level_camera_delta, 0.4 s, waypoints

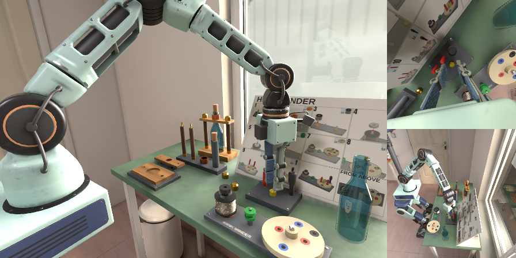R 202 312 532, 1 100 1, 19 1 -98, 30. Base. Camera 1157, -2 27 96, 100 8 0

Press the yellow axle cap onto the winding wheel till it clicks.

R497525499500500500500 B500500500
